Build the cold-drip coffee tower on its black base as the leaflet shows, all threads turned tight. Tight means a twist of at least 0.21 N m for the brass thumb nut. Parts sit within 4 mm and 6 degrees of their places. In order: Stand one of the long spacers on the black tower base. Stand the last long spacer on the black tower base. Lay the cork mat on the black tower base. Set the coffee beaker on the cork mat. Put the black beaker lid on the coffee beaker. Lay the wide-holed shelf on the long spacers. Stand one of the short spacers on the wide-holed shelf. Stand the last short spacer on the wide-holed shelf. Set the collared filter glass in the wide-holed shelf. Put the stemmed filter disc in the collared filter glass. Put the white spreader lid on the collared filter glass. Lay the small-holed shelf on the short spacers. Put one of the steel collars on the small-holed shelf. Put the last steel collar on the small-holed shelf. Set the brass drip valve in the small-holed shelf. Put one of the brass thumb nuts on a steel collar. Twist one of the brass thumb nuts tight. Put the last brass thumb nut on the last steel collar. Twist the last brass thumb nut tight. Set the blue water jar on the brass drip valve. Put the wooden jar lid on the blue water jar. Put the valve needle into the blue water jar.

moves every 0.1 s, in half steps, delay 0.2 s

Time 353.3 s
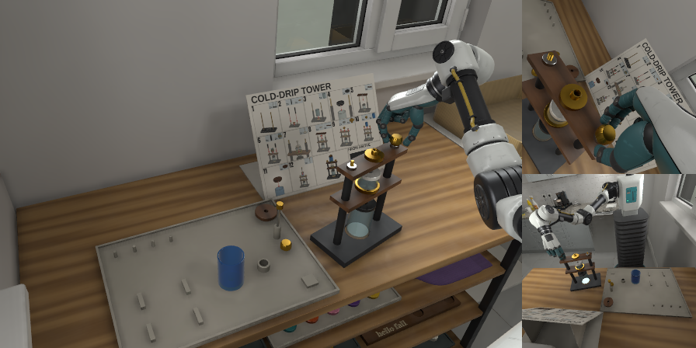C536 R582633479500600500410500544023t515527625i524565626m507566625r490540566l479539560e603608395

Rt502517494i498491496m499495496r500501498l500500498
Rt503526489i498486495m499490494r500500497
R500498496t503528489i497485495m500488494r500500497l501500497
R498500496i497483495m500487495r500500497
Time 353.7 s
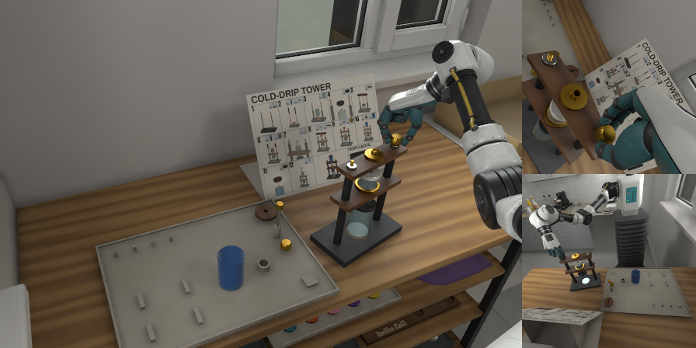C536 R582633479500600500410501544020t515529624i524564626m506565625r490541565l479539559e603608395

R498502496502508499500r500500497l501500498
R498502496500522500500i497483494r500500497l500500498
R500502496500536500500r500500497l500500498
R500502496500542500500
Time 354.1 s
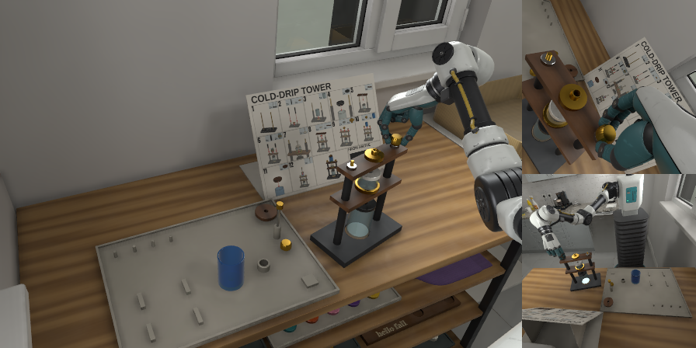C536 R582634479500600500412500547018t515530624i525563626m507564625r490540561l479539556e603609395

R501500497500542500500i497485495r500501497l500501498
R501500497500542500500t508528490i497486495l500501498
R502500499500534500500
R502500499500520500500
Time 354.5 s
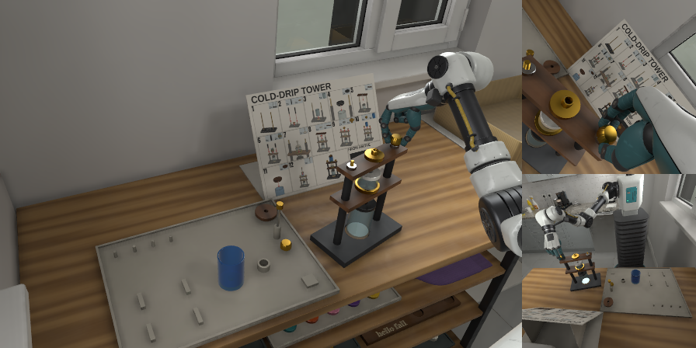C536 R582634479500600500425500566018t510530624i525561625m507565625r491540559l479540554e606616391

Rt512528489m498486494r499501499l500501499
hold
Rt514528489r499501499l500501499
R502500499502504499500
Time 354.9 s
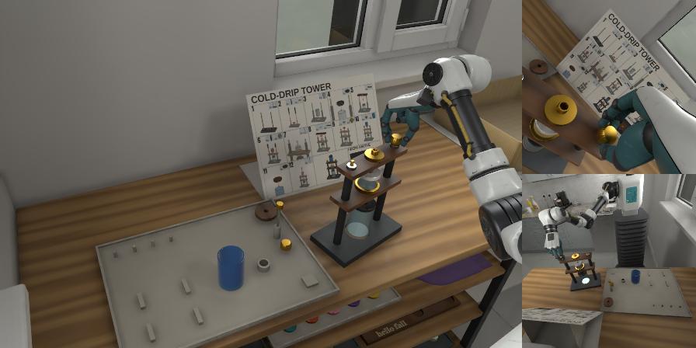C536 R581634478499600500435500576018t509530624i525561625m506565625r490541557l479541552e607618390

R502500499502514499500
R502500499499522498500t514528489r500501500
R502500499499520498500
Rt516528489i496486495
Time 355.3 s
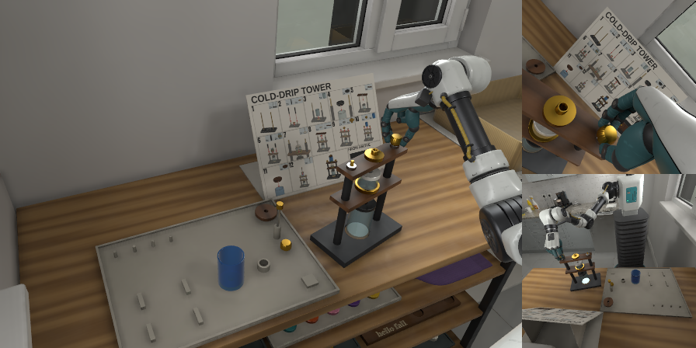C536 R581634479500600501439499579018t509530624i525561625m506565625r490542556l478542551e607619389

hold
hold
R501500497500486500500
R501500497500470500500t517528489i495484494
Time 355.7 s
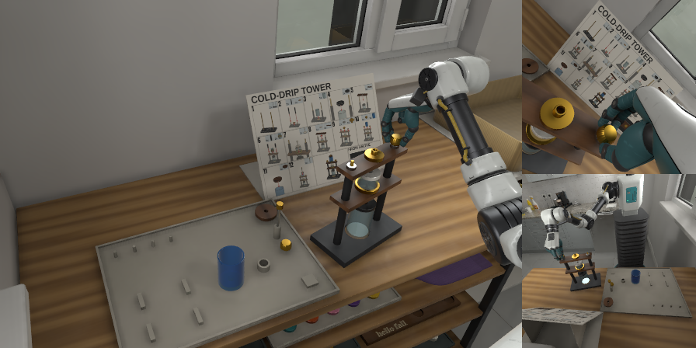C536 R582634479500600500443500582017t510530623i526561626m505564625r490543556l478542551e607620389

R501500497500460500500
R499500498500458500500
R499498498500458500500
R498496496499460498500
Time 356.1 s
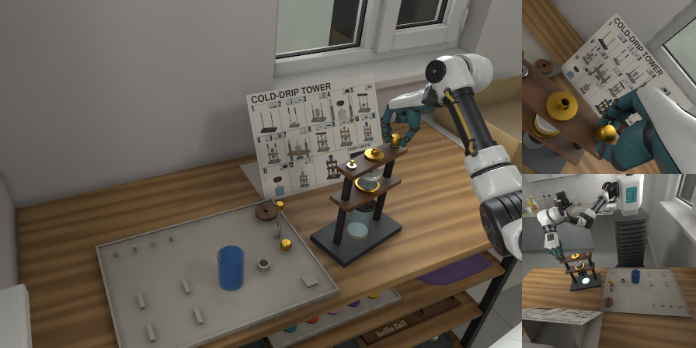C536 R582634479500600500428500569018t514530624i525563626m505564625r490543556l478542551e607617390

R498496496500474500500
Rt507529488i497482493m501490495
hold
Rt504529489m500491496
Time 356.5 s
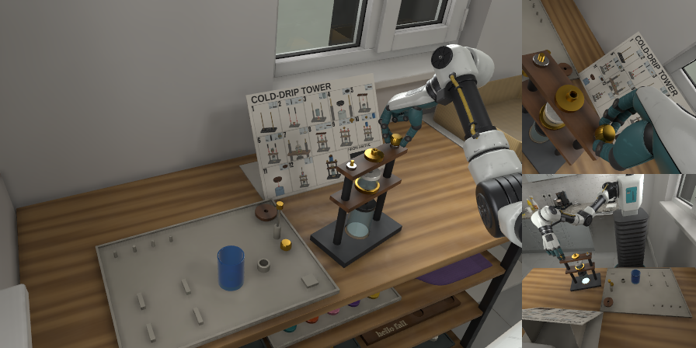C536 R582634479500600500414500551018t520529624i524563626m505561624r490543556l478542551e604611394

hold
Rt502515496i498491497m500495498
R499494494t501500500i500500501m501500500
Rt501498500i500502500m501502500
R499494494t501496500i500504500m500504500
R499488494t500491500i500511499m500510500r500499502l500499501
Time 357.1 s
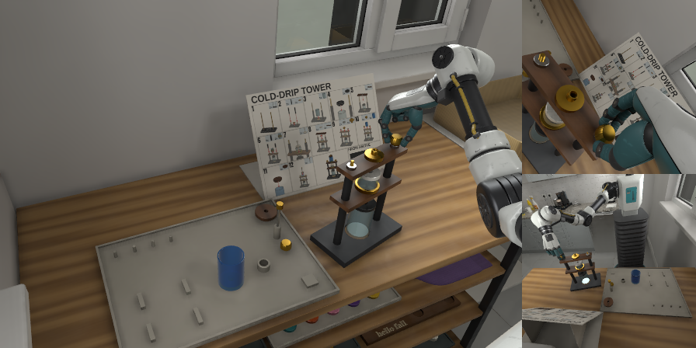C536 R582633479500600500414500551021t519528625i525564627m506563625r490543556l478542551e605611394

R500476496t498492500i499509499m500511500r500499504l500500503
R499468498500506500500t497496499i499505499m501506500l500499503
R499468498499520498500t497500500r500499506l501497504
R498470496499530498500r500499505l501498504
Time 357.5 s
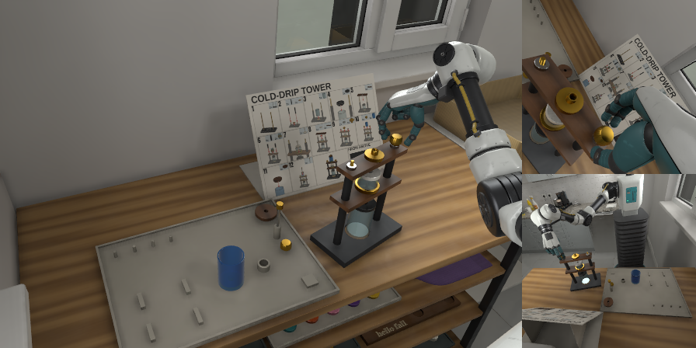C536 R582631479500600500414500551039t518520625i524574625m506574625r490542559l478541553e605610394

R497472495502534499500r500499505l501499504
R498472496502534499500t499500500i500499500r500500502
R500472496500536500500t499500500r500500501l500500502
R498478496500528500500r500500501
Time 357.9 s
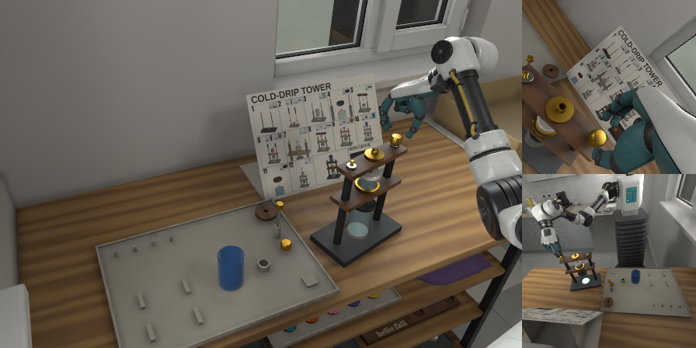C536 R582626479500600500426500567039t516520625i524574625m507574625r490540565l479539558e605612393

R498486496500516500500
hold
hold
hold
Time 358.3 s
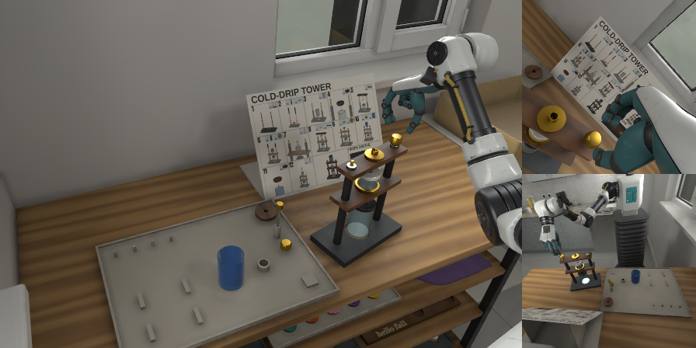C536 R582623479500600500438500578038t515520625i524573625m507574625r490540566l478539560e604614392

R478498486500508500500
R453500476500516500500
R426504465500526500500
R410504459502534499500
R398506453499538498500
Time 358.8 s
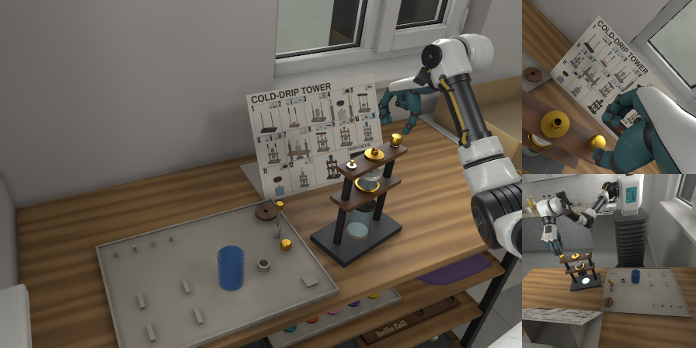C536 R578623477500600500442500581038t515520625i524573625m507574625r490540566l478539560e602616391

R395506451500540500500
R395506451500540500500
R395506451500540500500
R395504452499540498500
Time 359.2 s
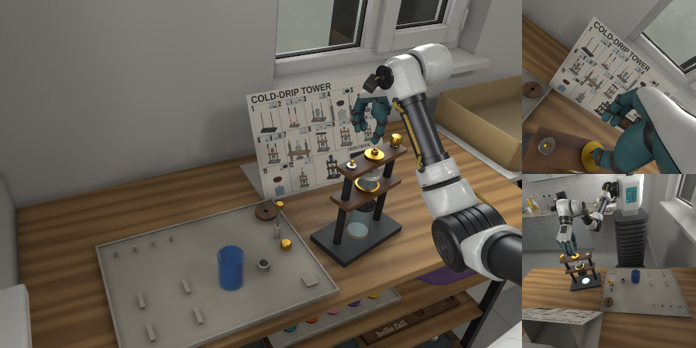C536 R559625469500600500463500593038t515520625i524573625m507574625r490540566l478539560e586625387

R395508452499540498500
R398520453501540497500
R406536456502540499500
R423560464500540500500
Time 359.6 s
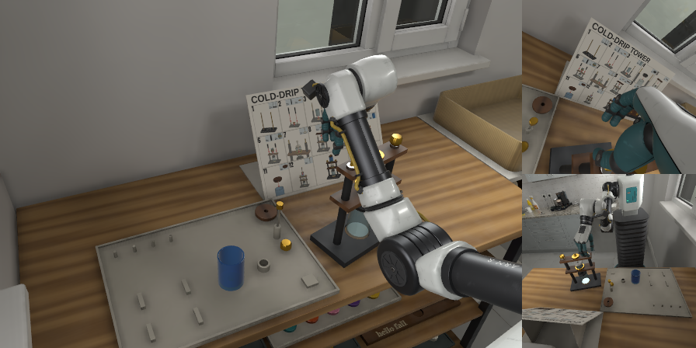C536 R541627461500600500486500599038t515520625i524573625m507574625r490540566l478539560e562628378

R440582471500540500500
R463600482500540500500
R481606489502538499500
R495610494502532499500
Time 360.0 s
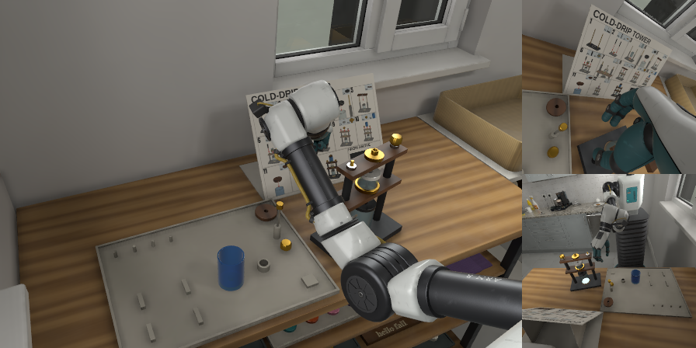C536 R523638453500600500517500599038t515520625i524573625m507574625r490540566l478539560e548630367

R498610496500526500500
R501612497
R501612497500506500500
R500604496
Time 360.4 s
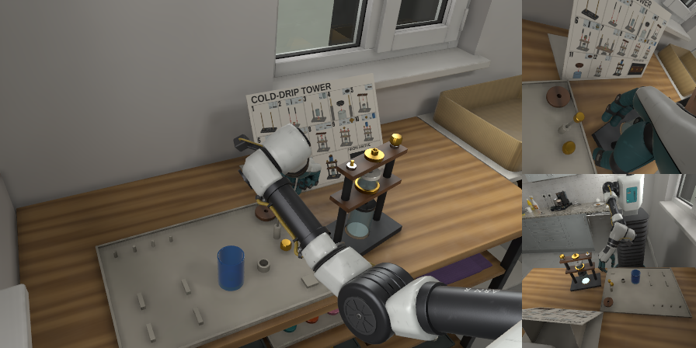C536 R520660452500600500539500592038t515520625i524573625m507574625r490540566l478539560e548634361

R500592496
R501570497
R501552497
R499528498
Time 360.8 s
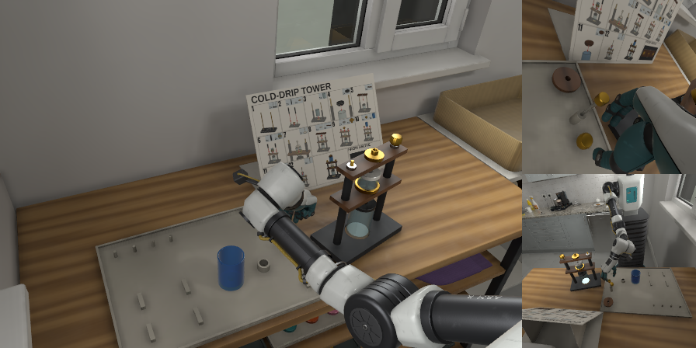C536 R521681452501600499541500591038t515520625i524573625m507574625r490540566l478539560e550638359

hold
hold
hold
R501496497
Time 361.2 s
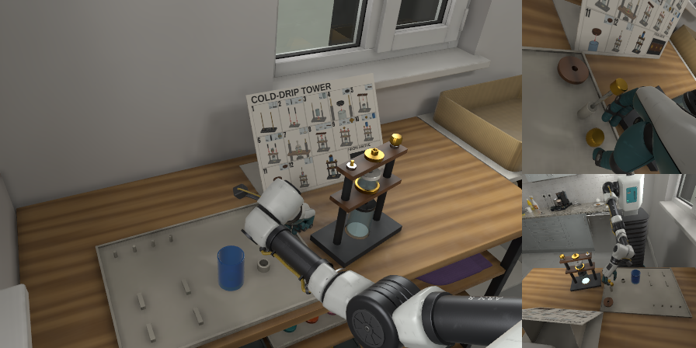C536 R521689452500600500541500591038t515520625i524573625m507574625r490540566l478539560e551639359

hold
R502496499
R502496499
hold
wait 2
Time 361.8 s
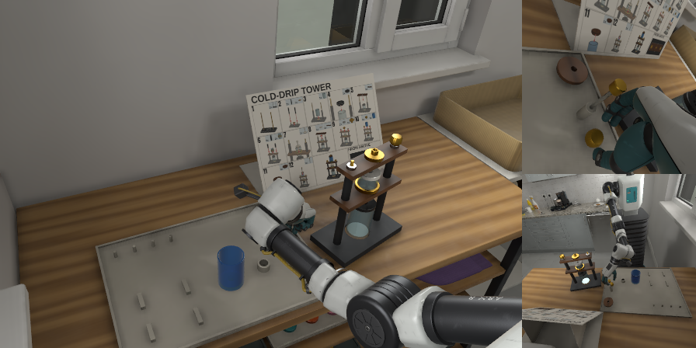C536 R521688452500600500541500591038t515520625i524573625m507574625r490540566l478539560e551639360

R499500498
R496506497
R496508497
R496508497
R499508498
R499508498
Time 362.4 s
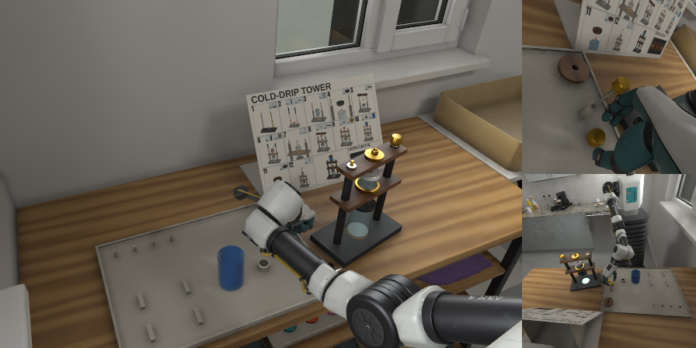C536 R521690452500600500541500591038t515520625i524573625m507574625r490540566l478539560e551638360

R499508498
R499508498
R501508497
R501506497
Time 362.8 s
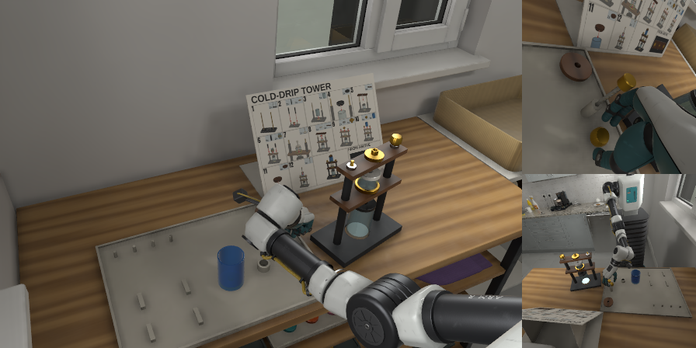C536 R520692452500600500541500591038t515520625i524573625m507574625r490540566l478539560e551638360

R499508498
R499508498
hold
hold
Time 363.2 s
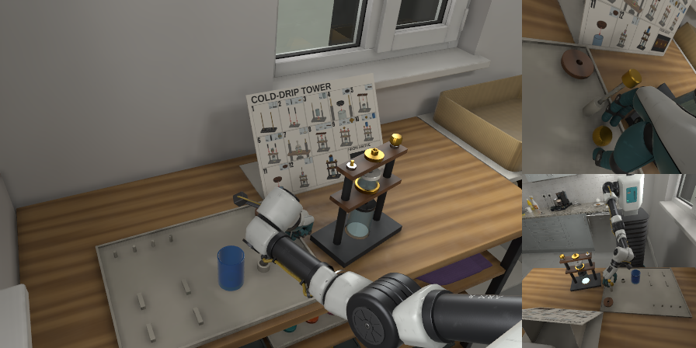C536 R521694452500600500541500591038t515520625i524573625m507574625r490540566l478539560e551638360

hold
Rt500512500i500489501m500489501
hold
Rt500505500i500495500m500495500
Rt500503499i500500499m500501499r500500499l500500499
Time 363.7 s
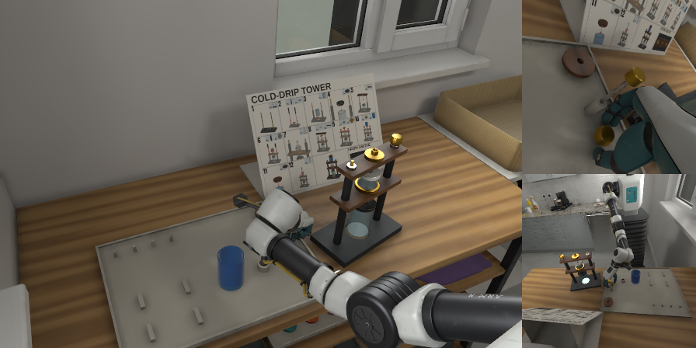C536 R520695452500600500541500591033t515523625i524571626m507571625r490540566l478539560e551638361

Rt501508497i499498498m499499498r500500497l501500497
Rt501510497i499496498m499497498
Ri499495498r500500497l501501497
Rt501509498i499492499m500495499r500500497l501501497
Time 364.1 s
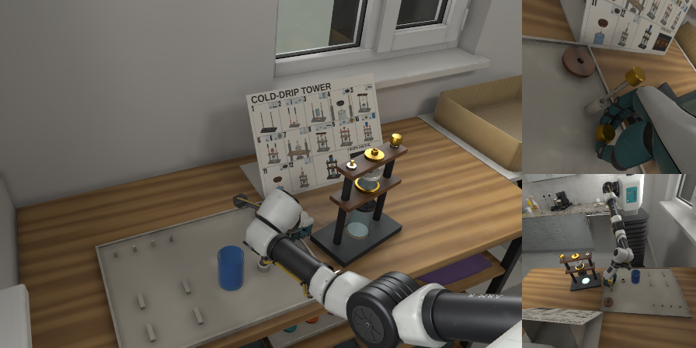C536 R520695452500600500541500591022t515530624i524566625m506566625r490540564l479539558e551638361

Ri499493499r500500497
Rr500500497l500500498
Rr500501497l500500498
hold
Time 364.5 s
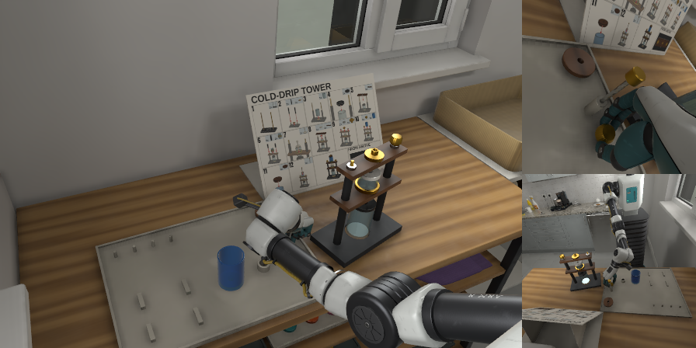C536 R520695452500600500541500591021t515529624i523565626m506565625r490540561l479540554e551638361

Rt500510497r500501497l500501498
hold
R498496496
Rr499501499l500501499
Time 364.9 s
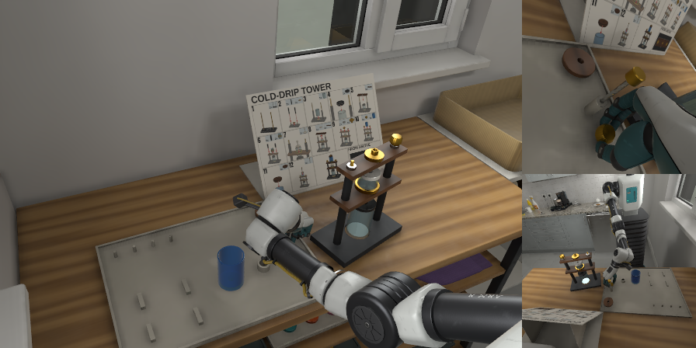C536 R520695452500600500541500591021t515530624i523565626m506565625r490541557l479540552e551638361

hold
hold
R499476498
R499454498
R499426498
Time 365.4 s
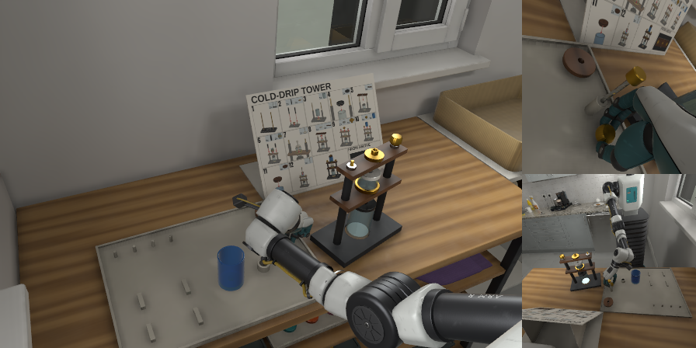C536 R520695452500600500541500591020t514530624i523565626m506565625r490542556l478542551e551638360

R500408496
R501398497502494499500
R501400497500488500500
R501420497500476500500
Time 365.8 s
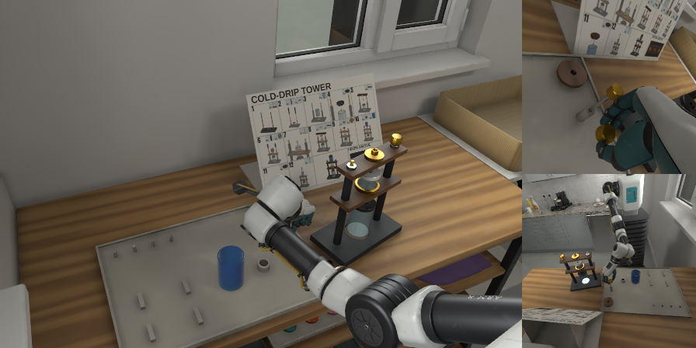C536 R520684452500600500541500591020t514530624i523565626m506565625r490542556l478542551e551638360

R499436498500466500500
R501450497500460500500
R504450498500458500500
R507452497500458500500
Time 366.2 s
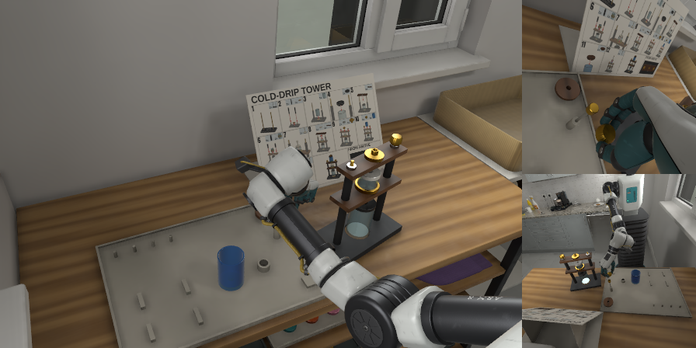C536 R520668452500600500528500596020t514530624i523565626m506565625r490542556l478542551e551638359

R510450498500458500500
R510452498500460500500
R513452500500460500500
R515454499500460500500
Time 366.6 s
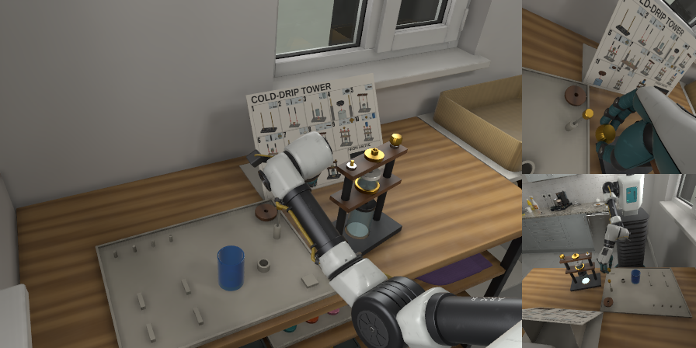C536 R522659452500600500500500600020t514530624i523565626m506565625r490542556l478542551e554640360

R518454500500458500500
R520454499500458500500
R521454499500460500500
R523458498500460500500
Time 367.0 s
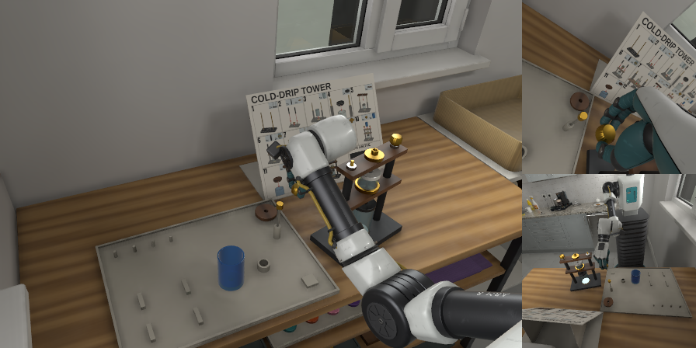C536 R525651453500600500472500596020t514530624i523565626m506565625r490542556l478542551e559640364

R524460500500460500500
R527460501500460500500
R529460501500460500500
R531464501500460500500
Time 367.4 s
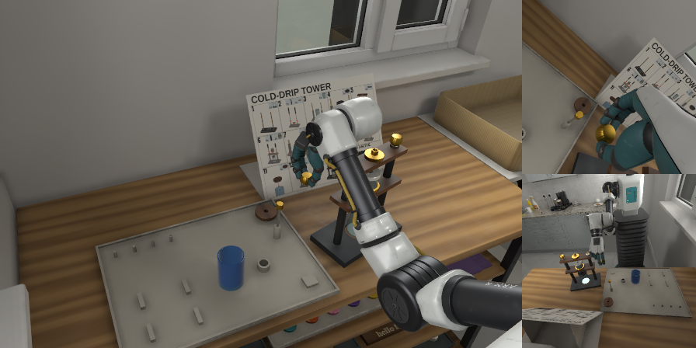C536 R529643453501600500447500585020t514530624i523565626m506565625r490542556l478542551e566638371

R533464500500458500500
R533464500498458501500
R533464500498460501500t501509498m500495498r500501499
R533466500498460501500
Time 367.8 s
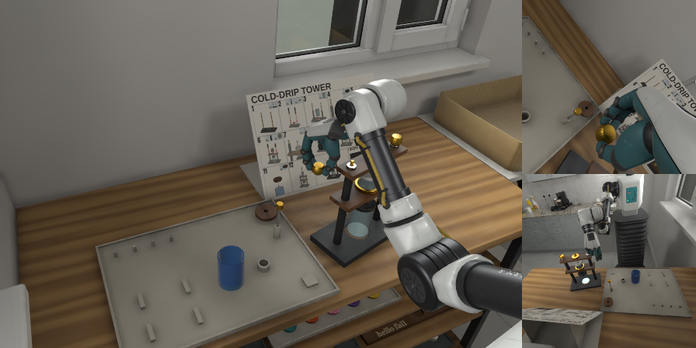C536 R535637454501600501426500567020t514530624i523565626m506565625r490542556l478542551e576634378

R533466500501460502500
R534466502501460502500
R532466502500460500500
R533464500500460500500
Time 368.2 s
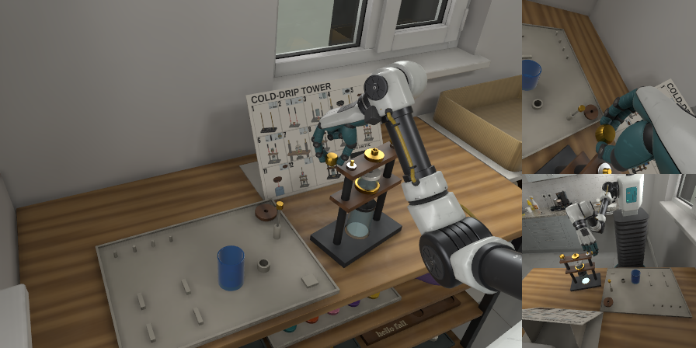C536 R541632454501600500412500547021t514529624i523565626m506565625r490543556l478542551e585628385

R531464501500460500500
R533466500500460500500
R530468499500462500500
R519478498500474500500
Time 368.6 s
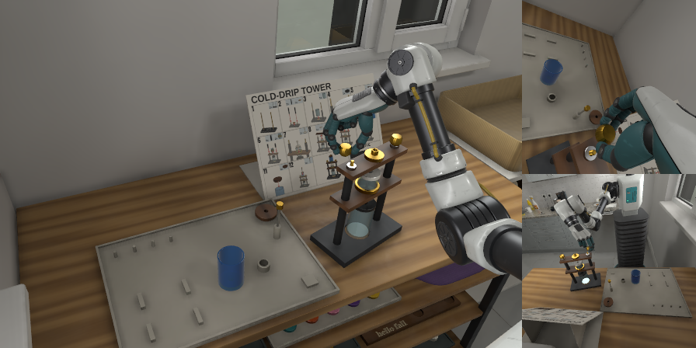C536 R548625455500600501402500518021t514529624i523565626m506565625r490543556l478542551e590621390

R507488497
hold
R498496496
hold
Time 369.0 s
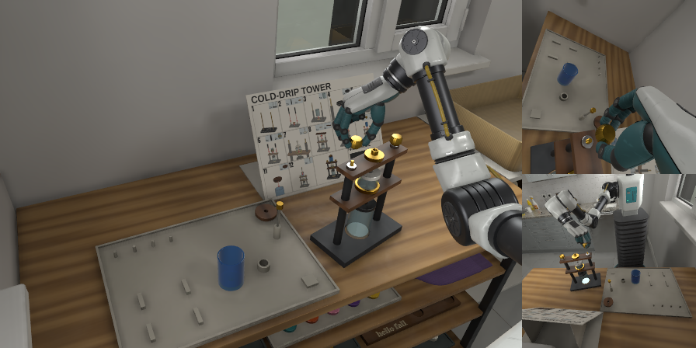C536 R553621455500600501400500500021t514529624i523565626m506565625r490543556l478542551e591615393

R501506497
R501522497
R501532497498502501500
R501532497
R501522497500500500500
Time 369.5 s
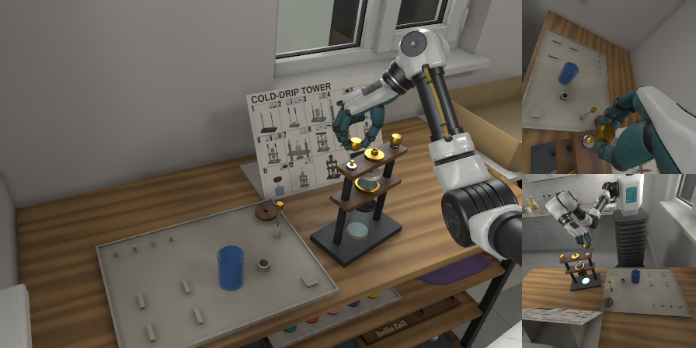C536 R553623455500600500400500500021t514529624i523565626m506565625r490543556l478542551e592616392

hold
R498498496
hold
hold
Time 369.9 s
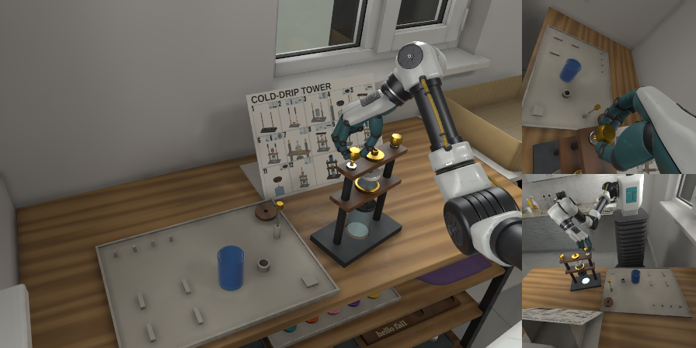C536 R553629456500600500400500500021t514529624i523565626m506565625r490543556l478542551e593618391

hold
R498500496
R498506496
R498508496
R498508496
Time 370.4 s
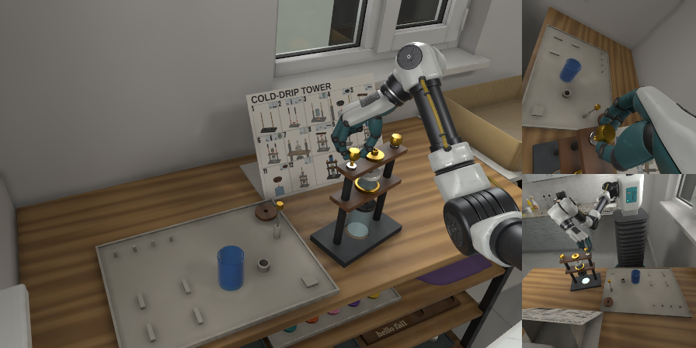C536 R553629455500600500400500500021t514529624i523565626m506565625r490543556l478542551e593618391

R500508496
R500508496
hold
R498498496
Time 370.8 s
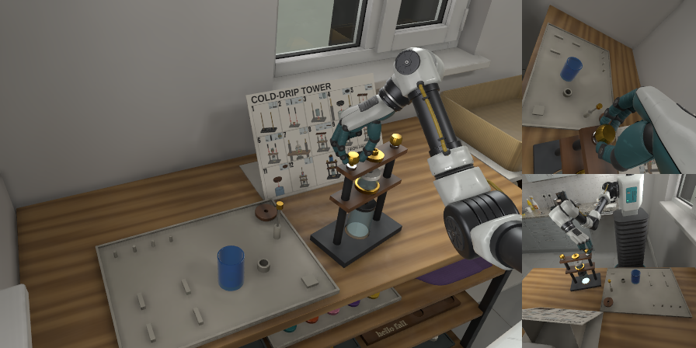C536 R553632455500600500400500500021t514529624i523565625m506565625r490543556l478542551e593620390

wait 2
R498498496500522500500
R498498496500548500500
R501498497500582500500
R501498497499606498500
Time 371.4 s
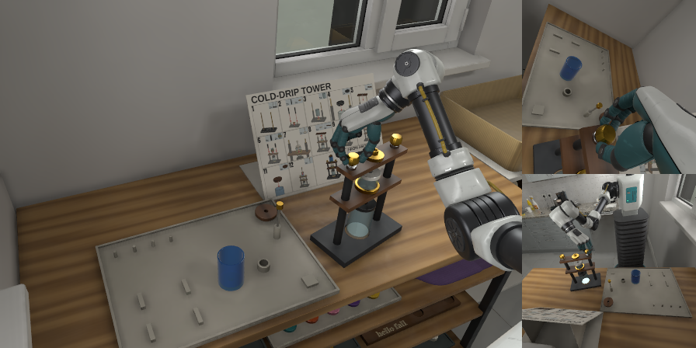C536 R553632456500600500400500504021t514529624i523564625m506565624r490543556l478542551e594621390

R499498498500618500500
R499498498502620499500
R499498498502618499500t503510497
R499498498501618497500
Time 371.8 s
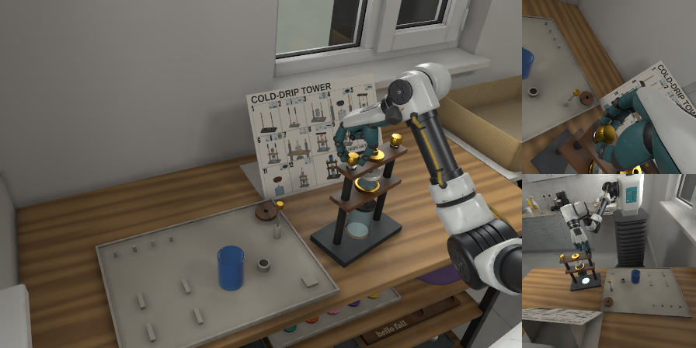C536 R552632455500600499422501563020t514529624i523564625m506565624r490543556l478542551e594631383

R499498498499620498500
R501498497499622498500
R501496497501624497500
R500496496500624496500
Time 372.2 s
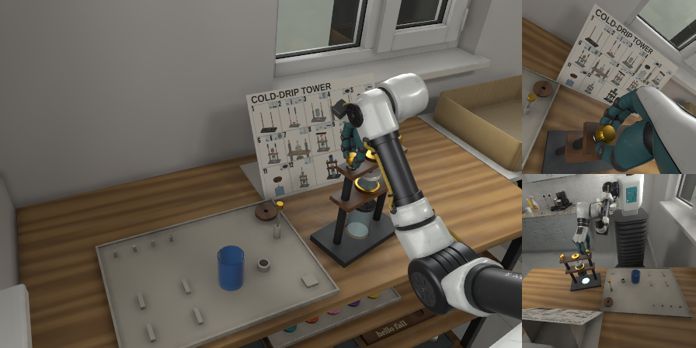C536 R552632456499600499490501599020t515529624i523564625m506564624r490543556l478542551e576637376

R500496496500608496500
R500496496501584497500t501510498i499496499m500497499
R501496497501534497500t500504499i500498499m500499499
R501496497500484500500t500499500i500501500m500501500
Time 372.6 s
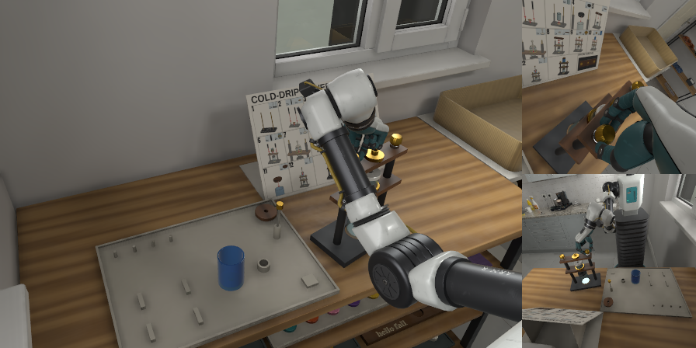C536 R552632455500600500564501577020t515529624i523564625m506564624r490543556l478542551e560630375

R501498497500434500500t500497500i500503500m500502500
R501498497500398500500t500496500i500505500m500505500
R499496498500380500500
R498494496500378500500i500504500r500500501l500500501
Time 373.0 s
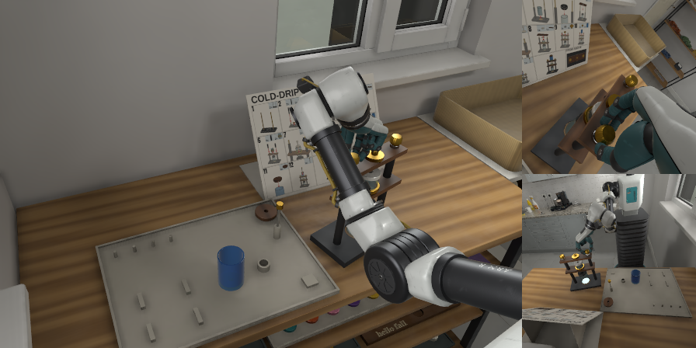C536 R553632456500600500563500578024t515526624i523566625m506565624r490543556l478542551e560630375

R498494496501380502500t500499500m500502501r500499504l500499504
R498496496501384502500t500499500r500497505l501497504
R498496496501384502500r500498506l500499504
R498494496499382503500m500501500r500500504l500500502
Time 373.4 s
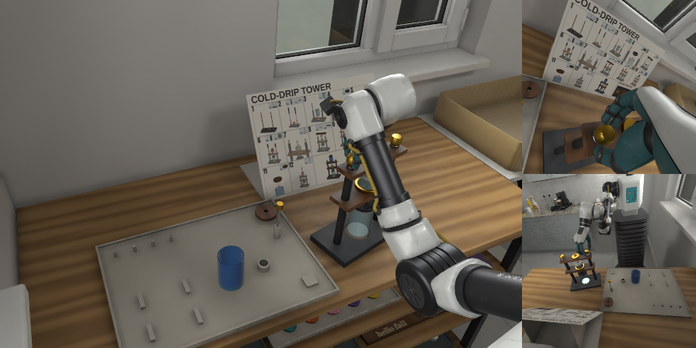C536 R553632456501600499488501599032t515524624i524571625m506570624r490542557l478541552e576637376

R498494496499380503500t500504500i500496500m500495500r500500505l501500505
R498494496499378503500m500495500l501499504
R498494496499380503500t500504500i500496500
R498492496499398503500t500503500i500495500m500496500
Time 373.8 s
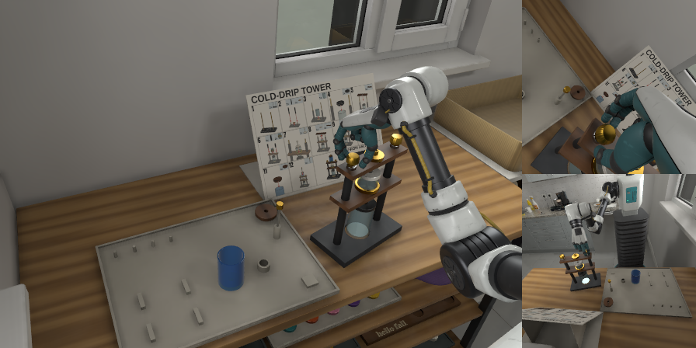C536 R553633456501600500428501569033t515523624i523571625m506571625r490541563l478540556e594631383

R498492496499422503500t500503500
R497494495499456503500t500501500i500500499m500499500
Rt500506499i500499499m500499499r500500499l500500499
Rt501510497i499497499m500497498r500500497l501500497
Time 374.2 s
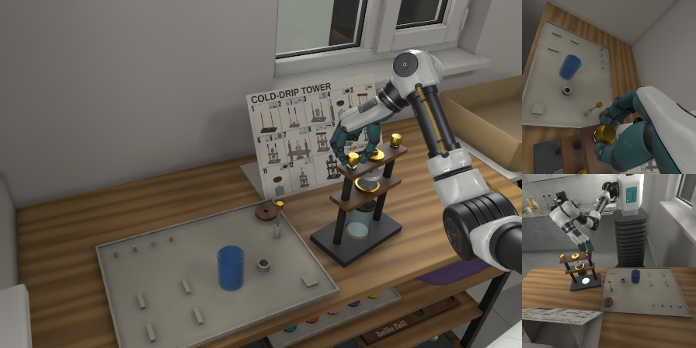C536 R552632456501600500400501497023t515527624i524566626m506565626r490540566l479539560e592619391

Rt501511497i499496499
Rt501511497i499495499m500495498r500500497l501501497
R498496496502510499500r500500497l501501497
R499496498502530499500
